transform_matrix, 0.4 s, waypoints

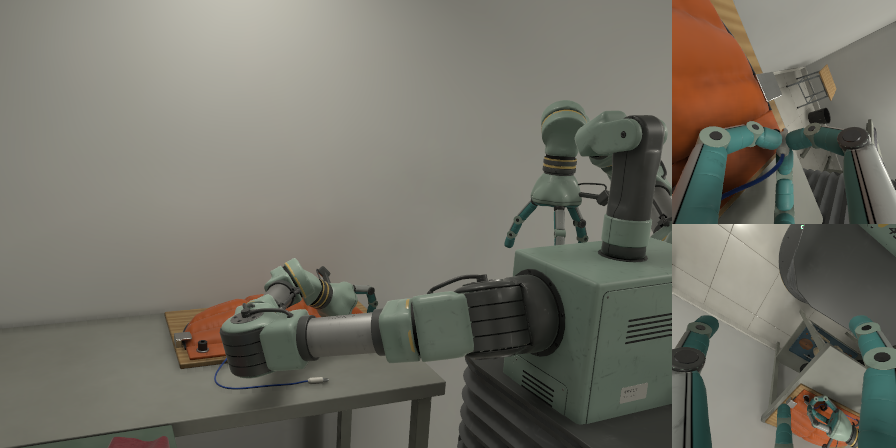R 295 -105 257, 0 0 -100, 0 100 0, 142, tips 0 -82 147, 71 41 147, -71 41 147. L 545 146 50, 17 -85 -50, 10 -49 87, 7, tips 0 11 132, 10 -5 131, -10 -5 131. Base. Camera -678 777 607, 89 -39 -24, -40 -92 3
right matrix: -1.000 0.001 -0.002 0.295 0.001 1.000 -0.001 -0.105 0.002 -0.001 -1.000 0.257; gripper: 0.142; thumb: 0.000 -0.082 0.147; index: 0.071 0.041 0.147; middle: -0.071 0.041 0.147
left matrix: 0.979 0.101 0.174 0.545 0.202 -0.490 -0.848 0.146 0.000 0.866 -0.501 0.050; gripper: 0.007; thumb: 0.000 0.011 0.132; index: 0.010 -0.005 0.131; middle: -0.010 -0.005 0.131
base: 0.000 0.000 0.000

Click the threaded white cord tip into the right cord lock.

right matrix: -1.000 0.001 -0.001 0.295 0.001 1.000 0.000 -0.106 0.001 0.000 -1.000 0.257
left matrix: 0.979 0.169 0.112 0.544 0.203 -0.820 -0.535 0.150 0.001 0.546 -0.838 0.064; gripper: 0.005; thumb: 0.000 -0.006 0.118; index: -0.012 0.006 0.110; middle: 0.012 0.007 0.110
